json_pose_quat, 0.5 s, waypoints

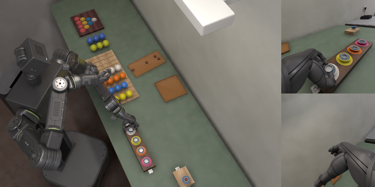R 346 112 585, 2 96 -28, 100 -3 -4, 81, tips 13 -10 103, 18 89 104, 3 90 105, -11 90 102, -24 88 86. L 466 102 35, 23 -49 -84, -91 -43 0, 16, tips 15 -18 90, 14 -57 91, 5 -37 57, -8 -34 51, -18 -34 46. Base. Camera 844 -605 1729, -21 48 -85, 94 34 -3
{"right": {"position": [0.346, 0.112, 0.585], "rotation": [0.430, -0.583, -0.546, -0.420], "gripper": 0.081, "thumb": [0.013, -0.010, 0.103], "index": [0.018, 0.089, 0.104], "middle": [0.003, 0.090, 0.105], "ring": [-0.011, 0.090, 0.102], "little": [-0.024, 0.088, 0.086]}, "left": {"position": [0.466, 0.102, 0.035], "rotation": [0.153, 0.810, -0.514, 0.239], "gripper": 0.016, "thumb": [0.015, -0.018, 0.090], "index": [0.014, -0.057, 0.091], "middle": [0.005, -0.037, 0.057], "ring": [-0.008, -0.034, 0.051], "little": [-0.018, -0.034, 0.046]}, "base": [0.000, 0.000, 0.000]}

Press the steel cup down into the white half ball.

{"left": {"position": [0.466, 0.102, 0.044], "gripper": 0.014, "thumb": [0.014, -0.021, 0.090], "index": [0.015, -0.056, 0.090], "middle": [0.005, -0.037, 0.061], "ring": [-0.008, -0.034, 0.054], "little": [-0.017, -0.033, 0.049]}}
